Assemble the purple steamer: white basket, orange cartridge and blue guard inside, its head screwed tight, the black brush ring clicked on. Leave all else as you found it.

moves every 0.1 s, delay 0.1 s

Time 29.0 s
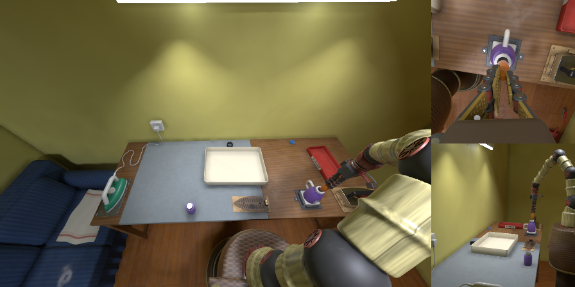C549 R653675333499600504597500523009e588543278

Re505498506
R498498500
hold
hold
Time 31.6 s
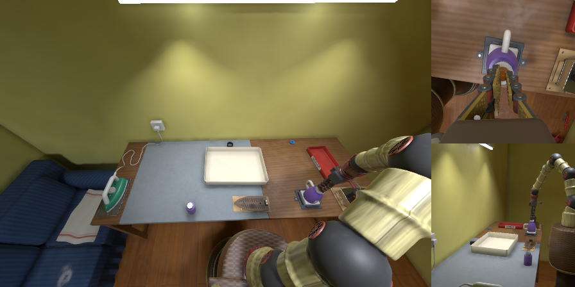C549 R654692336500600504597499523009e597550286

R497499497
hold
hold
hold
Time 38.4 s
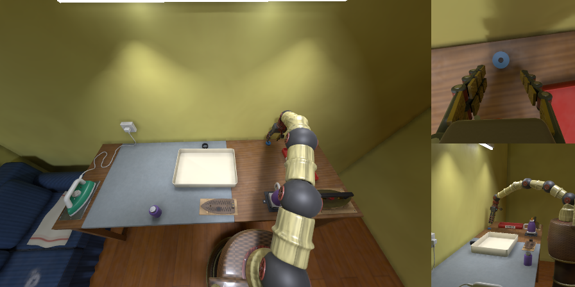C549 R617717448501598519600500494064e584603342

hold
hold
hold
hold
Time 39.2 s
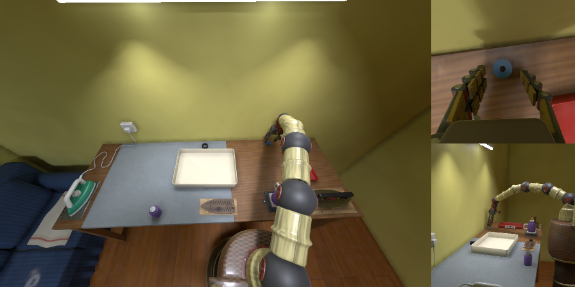C549 R617722451501598521600500493064e583612345

R500497498
hold
R499499499
R499501500
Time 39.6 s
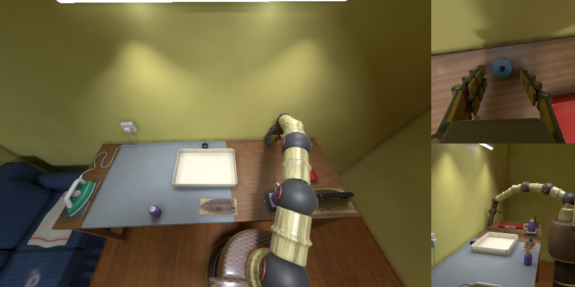C549 R617722451501598521600500493064e583612345

R498506500
R499511500
R499516502
R499516502
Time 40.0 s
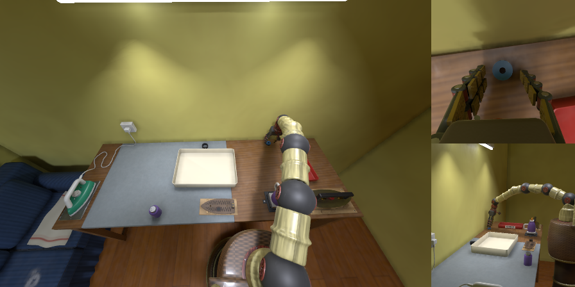C549 R617726452501598521600500493064e584615346

R499513501
R499506500
R499501499
hold
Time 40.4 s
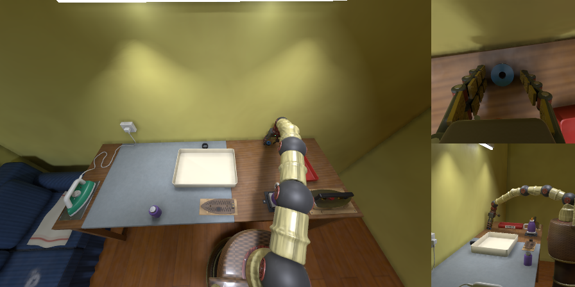C549 R617732453501598521600500493064e584621347

hold
hold
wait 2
R498496497
hold
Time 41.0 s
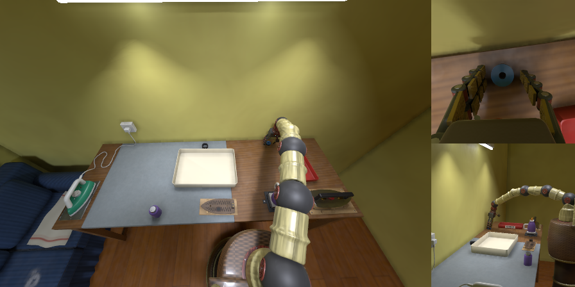C549 R617732453501598521600500493064e584621347

hold
hold
R499498498
hold
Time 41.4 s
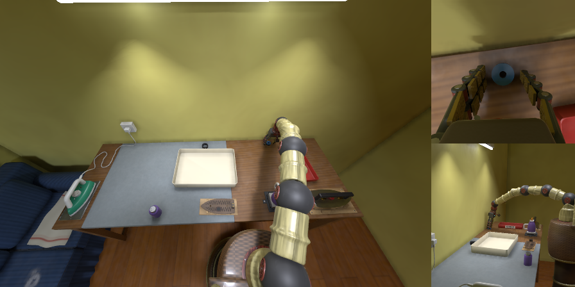C549 R617731453501598521600500493064e584621347

R499497498500500500471
hold
hold
hold
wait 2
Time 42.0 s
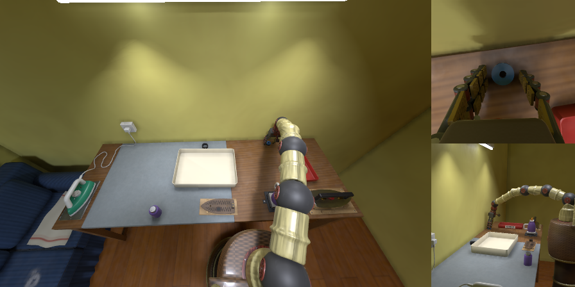C549 R617731453501598521600500493056e584620347

hold
hold
hold
R499498498500500500492
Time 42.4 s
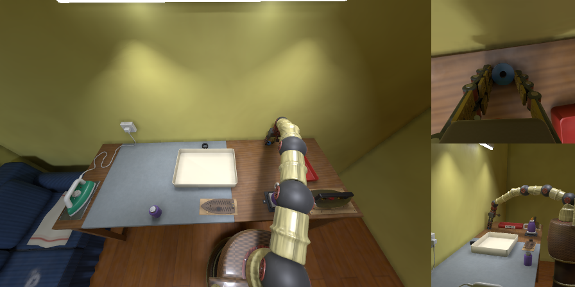C549 R617731453501598521600500493042e584620347

hold
hold
hold
hold
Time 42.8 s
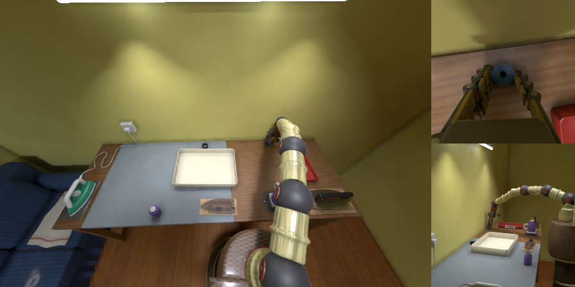C549 R617731453501598521600500493041e584621347

hold
R499477497
R498456494500501500500
R498441486501502500500
R495446473500503500500
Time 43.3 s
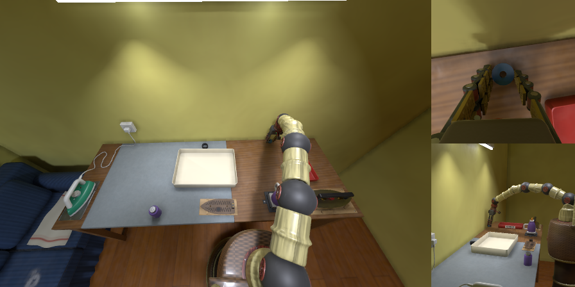C550 R616720451502598521600500492041e583613345

R494455462499504500500
R493464454499506500500
R492475448499507500500
R491480445499507500500
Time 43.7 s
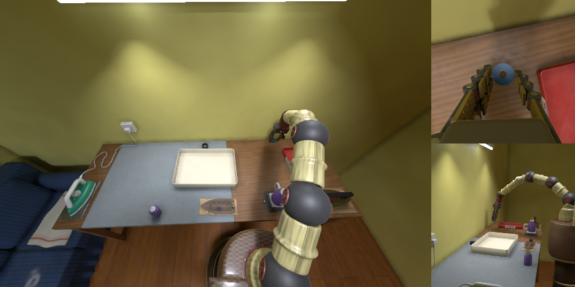C549 R614704436503597522599500485041e581587335

R491483443499507501500
R492483443499507501500
R492483442498507500500
R492483443498507500500
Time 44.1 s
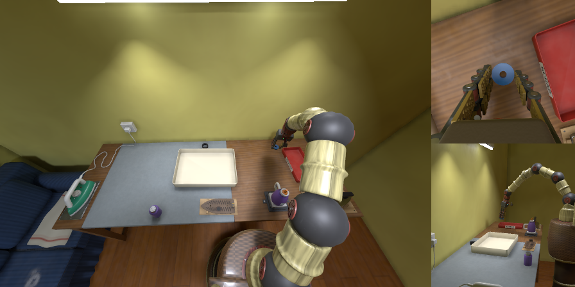C549 R611697413505597522597500475041e577568321

R492484443499508500500
R492484443499508500500
R491483443499507500500
R492483443499507501500
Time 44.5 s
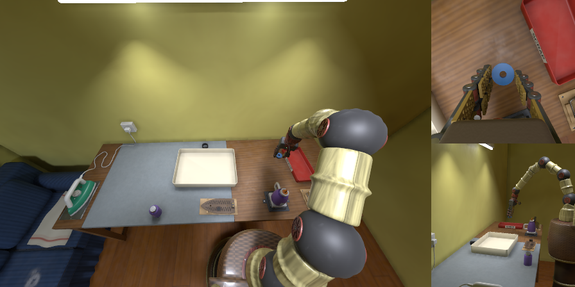C549 R608691390508598521594500465041e573554306

R492483443499507501500
R492484443499508500500
R492483443499508500500
R492483443499507500500
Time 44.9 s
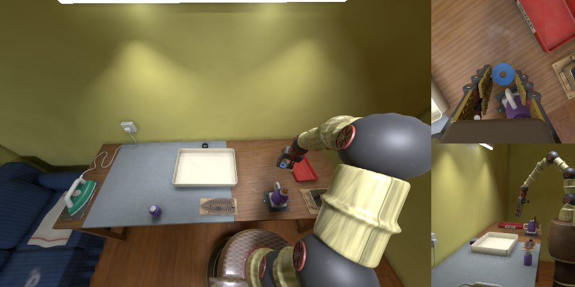C549 R604684367510597520590500455041e567543288

R493483443498507500500
R493485443498507500500
R493488444499508501500
R493495448499507501500e486490466
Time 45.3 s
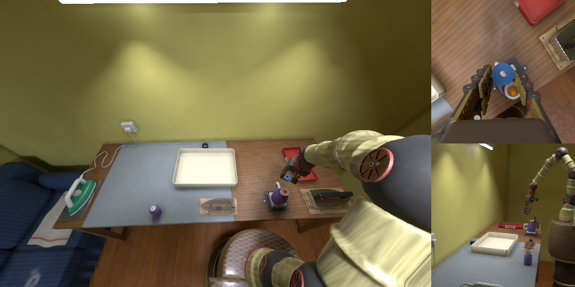C549 R601678344512598519585500447041e561535270

R495509465499505500500e496497488
R498521484e506504510
R500519496e508506514
Re504503506
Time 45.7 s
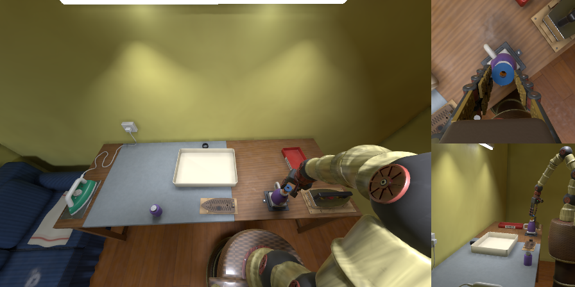C549 R599684332512598517581500442041e558534264

hold
hold
hold
hold
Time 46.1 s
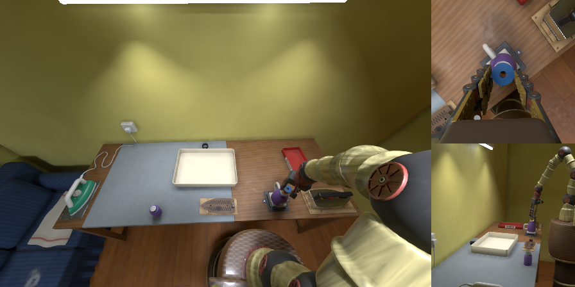C549 R599684332512598517581500442041e558534264

R501500501
hold
hold
hold
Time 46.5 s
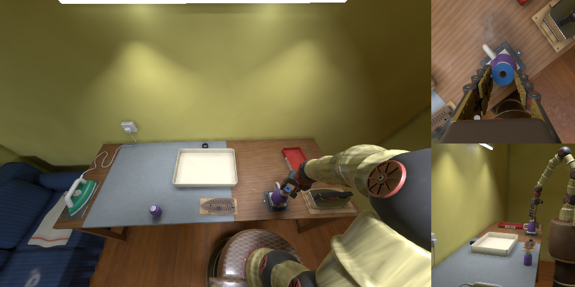C549 R599684332512598517581500442041e559535264

R500500499
R500502499
R500505499
R500507499
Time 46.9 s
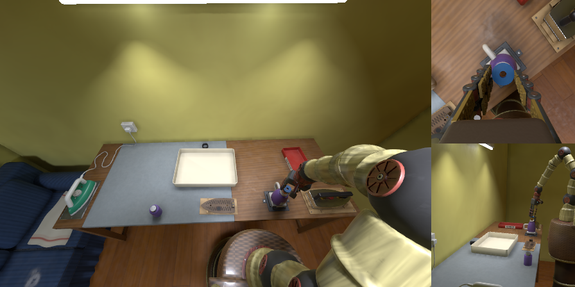C549 R600685332512598517581500442041e559535265

R500511499
R500513499
R500512499
R500508499
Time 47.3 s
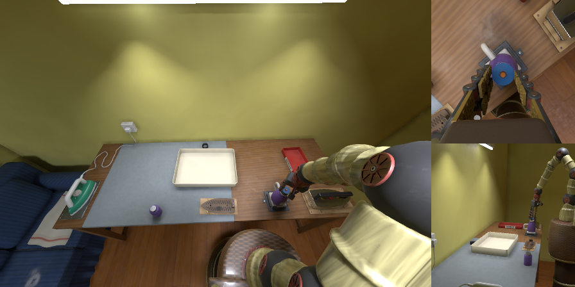C549 R599691332512598517581500442041e561537269

R500504498
hold
hold
hold
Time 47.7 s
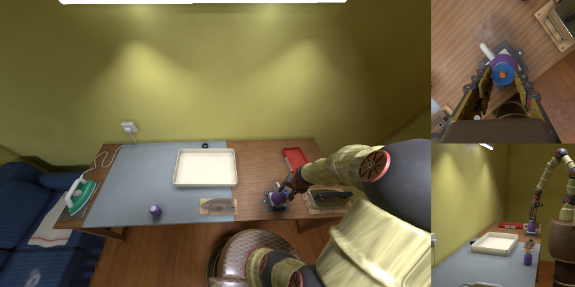C549 R600692332512598517581500442041e562538270

R500499499500500500515
hold
hold
hold
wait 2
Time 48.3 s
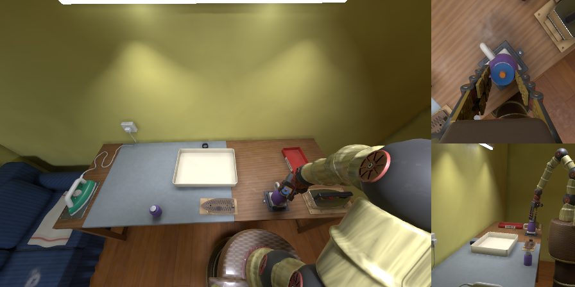C549 R600692332512598517581500442050e562538270

hold
hold
R499481499
R496466499500499500521
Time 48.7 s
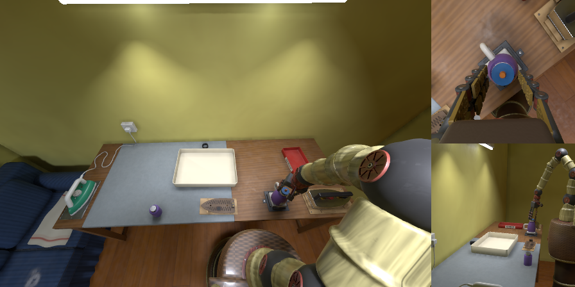C549 R599692332512598517581500442056e562538270

R480465497499494500500
R460478495498488500500
R447491495498484499500
R442500496498483499500
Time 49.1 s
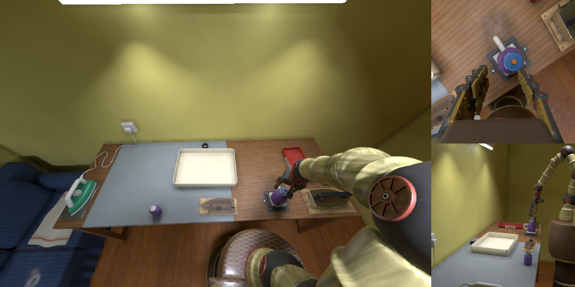C549 R589681331511598517587499451056e555533260

R441505495498482500500
R441505495498482501500
R441505494498482501500
R441505493498482501500
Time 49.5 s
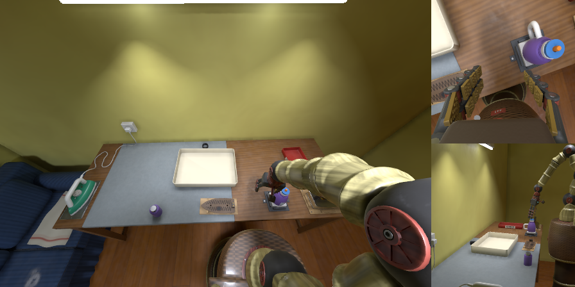C549 R565682330509598516597495474077e550533255

R441505494498482501500
R441505495498482501500
R441506494498481501500
R441506494498481501500
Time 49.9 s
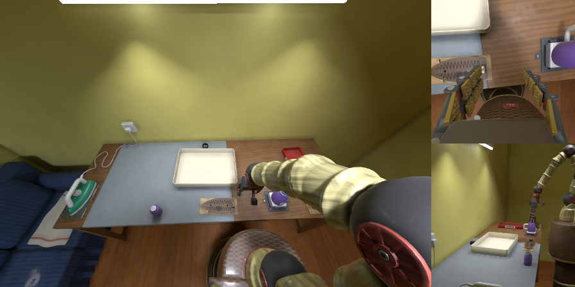C549 R540685328507599515600493500077e547533256

R441505494497482501500
R441505494497482501500
R440505494498482501500
R441505493498482501500
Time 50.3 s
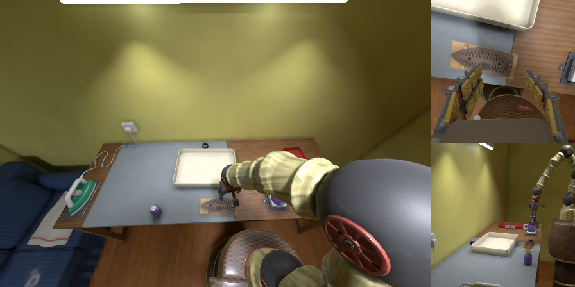C549 R516688327504599513596492526077e541534261

R442505493497482501500
R442505494497482501500
R441505494497482501500
R441505494498482501500
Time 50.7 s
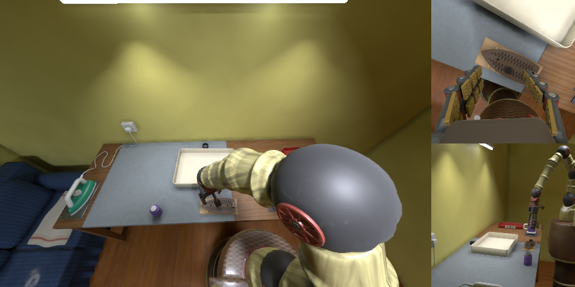C549 R492690325502599511587493549077e531537268

R441505494498482501500
R441505494497482501500
R441505494497482501500
R441505494498482501500
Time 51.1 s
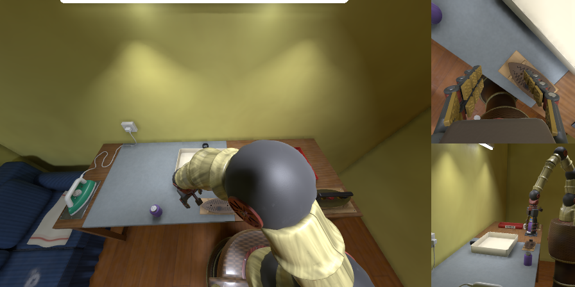C549 R468692323501600508571494570077e518541274

R442505493498482501500
R442505494497482501500
R442505494497482500500
R442505494498482500500
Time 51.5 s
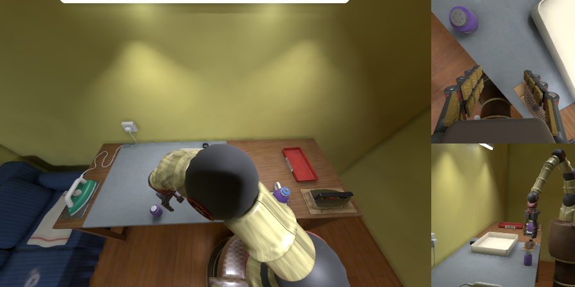C549 R444695321500600504551496586077e504547277

R441505494498482501500
R443506494498482501500
R450516495498484501500
R460524495498488500500
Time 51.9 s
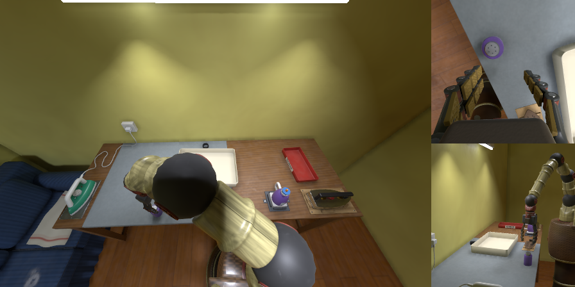C549 R420698319501600501527499596077e489556280

R478519496499493501500
R492506499
hold
hold
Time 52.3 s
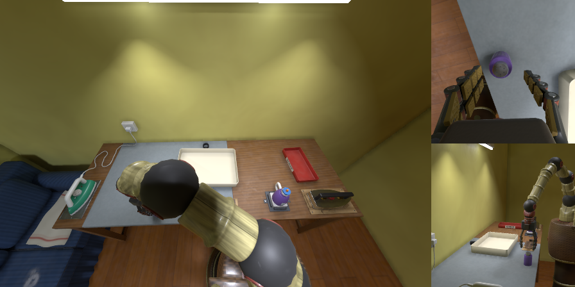C549 R412705318500600500519500598077e481564282

hold
hold
hold
R500499499
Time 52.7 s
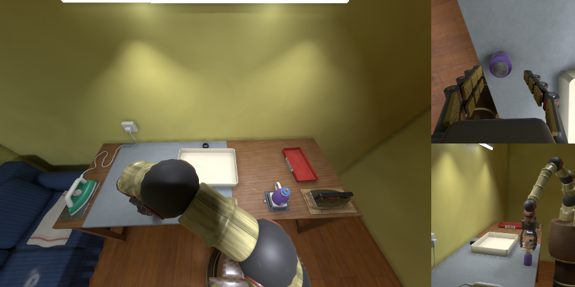C549 R412705319500600500519500598077e481564282

hold
hold
hold
R501507497
R501517496
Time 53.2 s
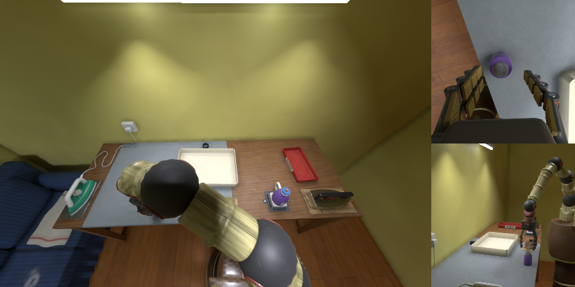C549 R411705319500600500519500598077e480564282

R502529495
R501534496
R502533496
R501523497
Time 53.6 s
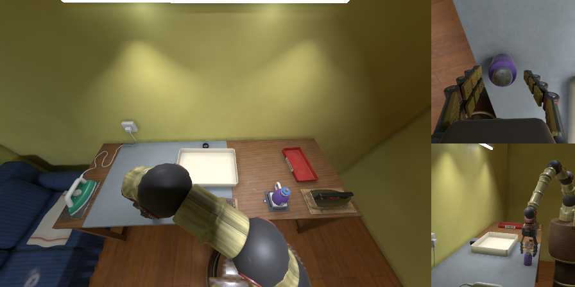C549 R412718317500600500519500598077e476571284

R501510499
hold
R501498499
hold
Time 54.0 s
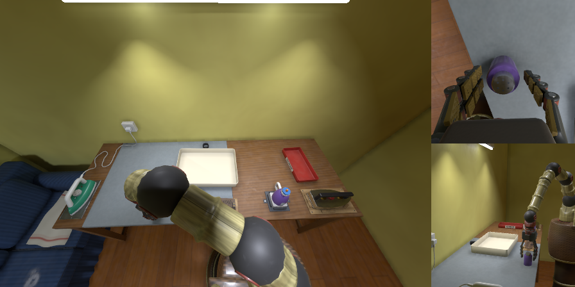C549 R412723317500600500519500598077e474574285

hold
hold
R501497499
R502497499
R502497499
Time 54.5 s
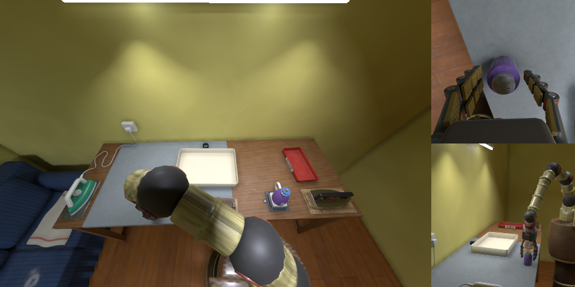C549 R412723317500600500519500598077e474574285

hold
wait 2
R500499499500500500487
R500499499500500500468
R500499499
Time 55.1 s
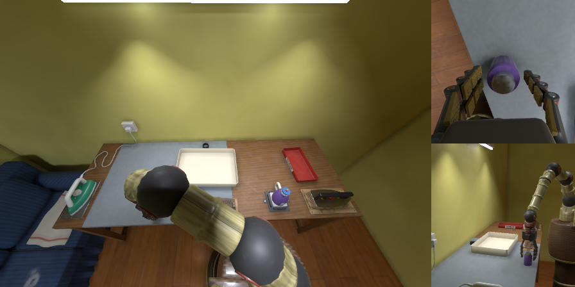C549 R412723317500600500519500598077e474574285

hold
hold
hold
hold
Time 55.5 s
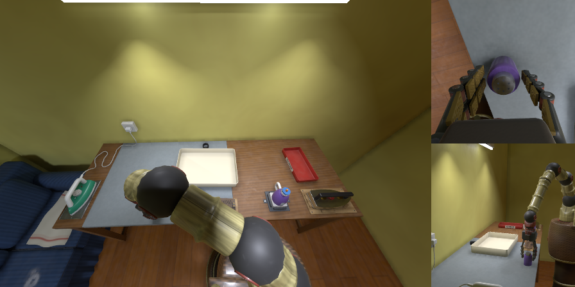C549 R412723317500600500519500598065e474575285

hold
hold
hold
hold
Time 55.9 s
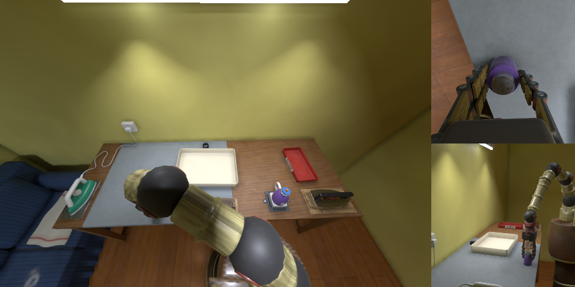C549 R412723317500600500519500598054e474575285

hold
hold
R504478500
R509458500500499500500
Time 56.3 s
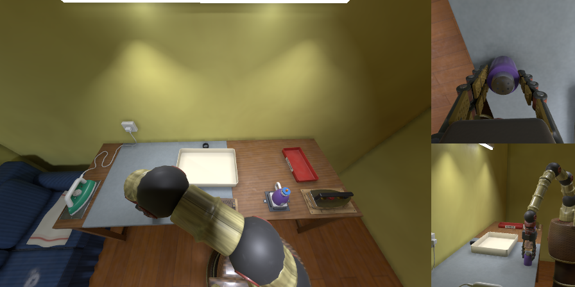C549 R412723317500600500519500598054e474575285

R523450502500497500500
R540460502500494499500
R550472504500493499500
R555481505500492499500
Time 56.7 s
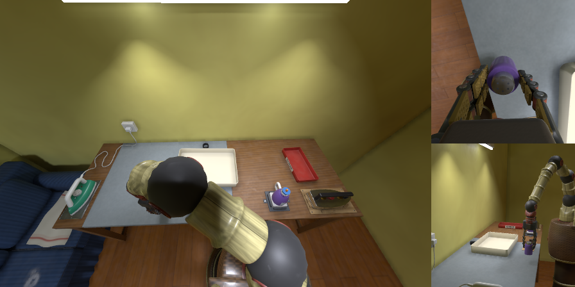C549 R423705318499600500513500599054e485561282

R557486505500492499500
R558486504500492499500
R558486504500492499500
R559486504500491499500
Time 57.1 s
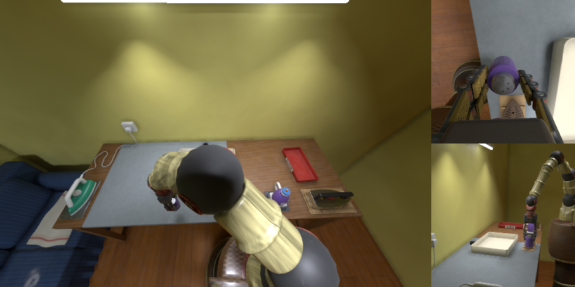C549 R446700320499600500502500600054e500551280

R558485505500491499500
R559486504500492499500
R558486504500492499500
R558486505500492499500
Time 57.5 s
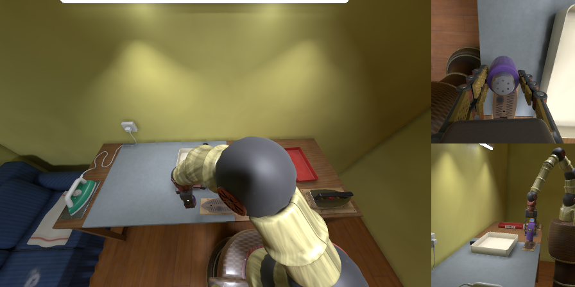C549 R470694322499600500490500599054e515543277

R558486505500491498500
R558486505500491498500
R558486505501492499500
R558485505501492499500
